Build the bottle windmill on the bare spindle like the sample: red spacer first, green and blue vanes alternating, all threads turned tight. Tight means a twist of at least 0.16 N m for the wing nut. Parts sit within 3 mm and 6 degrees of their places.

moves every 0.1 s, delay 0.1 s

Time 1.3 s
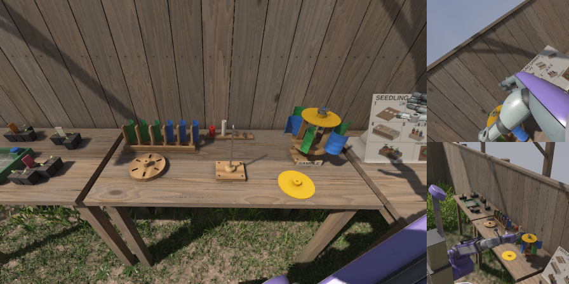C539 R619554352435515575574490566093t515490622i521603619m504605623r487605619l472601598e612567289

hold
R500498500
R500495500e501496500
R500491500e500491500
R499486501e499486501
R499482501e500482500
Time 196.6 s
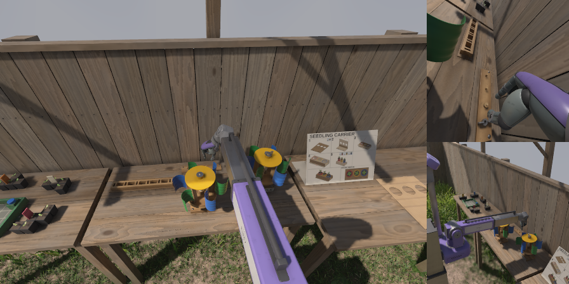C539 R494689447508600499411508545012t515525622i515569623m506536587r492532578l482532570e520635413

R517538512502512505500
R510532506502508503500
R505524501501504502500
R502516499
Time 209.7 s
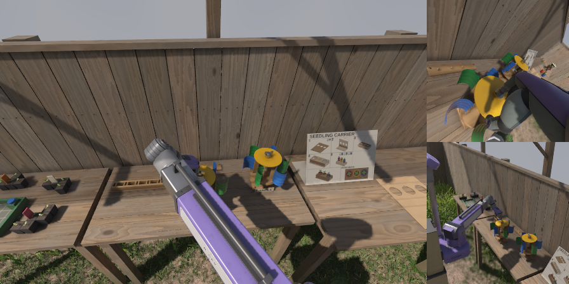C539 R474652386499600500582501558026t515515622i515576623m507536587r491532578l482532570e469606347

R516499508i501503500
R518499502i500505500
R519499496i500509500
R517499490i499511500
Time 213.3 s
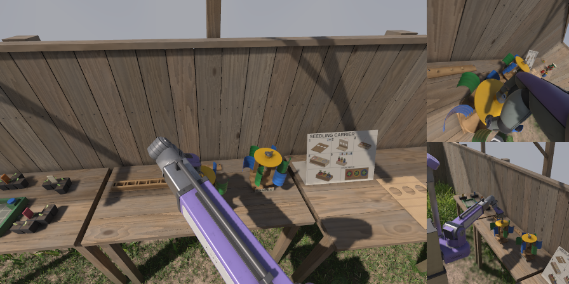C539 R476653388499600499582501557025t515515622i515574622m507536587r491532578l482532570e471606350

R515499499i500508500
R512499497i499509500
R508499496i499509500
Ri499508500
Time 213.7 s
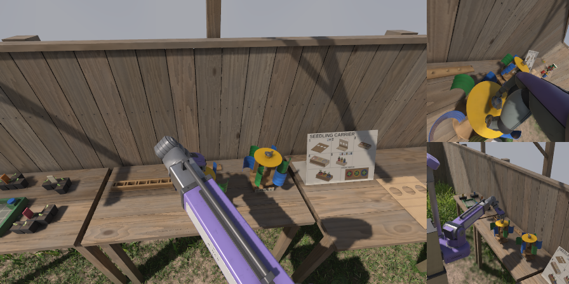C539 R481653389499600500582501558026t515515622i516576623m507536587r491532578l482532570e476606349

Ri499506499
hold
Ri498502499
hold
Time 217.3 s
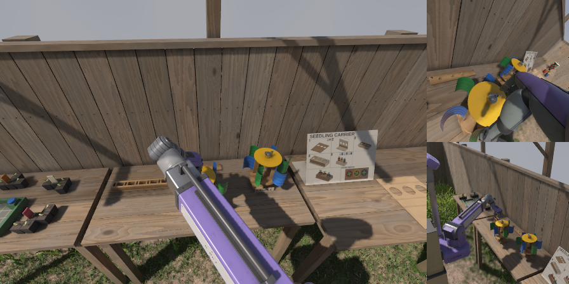C539 R475645384493599511582499558062t514491623i513598620m507536587r491532578l482532570e474601342

R463492499517503511500
R466493498517503511500
R468494498516502510500
R470494498516502510500
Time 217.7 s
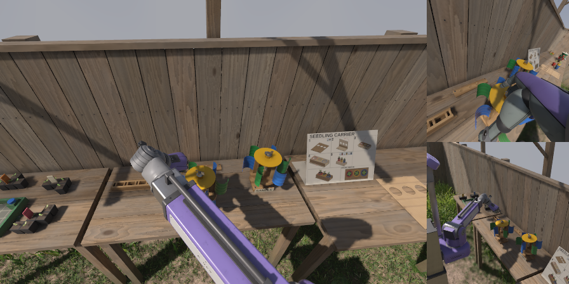C539 R459642385481592533584498554065t514490622i516603618m507536587r491532578l482532570e466602334

R471494498517502511500
R472495497517503511500
R473495496517503510500
R474496496517502510500
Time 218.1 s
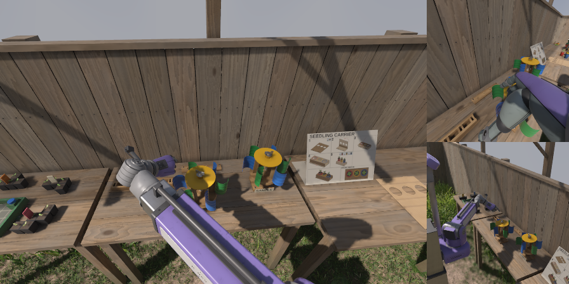C539 R447640385471579554586498550065t514490622i516604618m507536587r491532578l482532570e459606326

R476496497516502510500
R479497497514502509500
R483497498512502508500
R491498499507501505500
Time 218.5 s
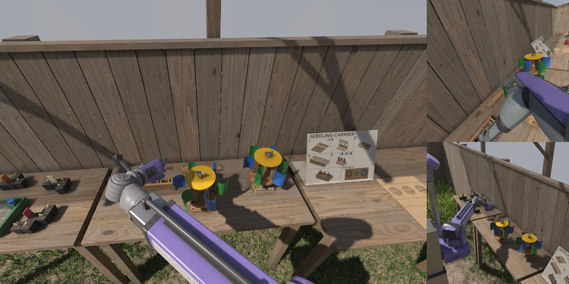C539 R437638384464561570588498547065t514490622i516604618m507536587r491532578l482532570e453612320

hold
hold
hold
hold
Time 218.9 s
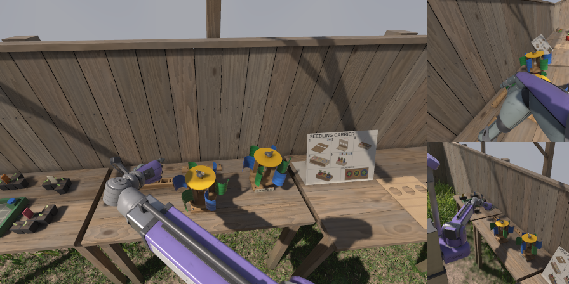C539 R436640382462557573588499547065t514490622i516604618m507536587r491532578l482532570e453616317

hold
hold
hold
hold
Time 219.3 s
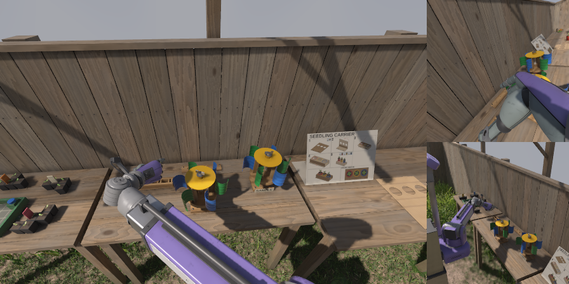C539 R436640382462557573588499547065t514490622i516604618m507536587r491532578l482532570e453616317

hold
hold
hold
hold
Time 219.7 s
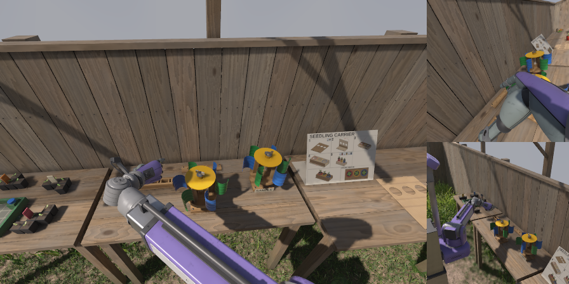C539 R436640382462557573588499547065t514490622i516604618m507536587r491532578l482532570e453616317

done
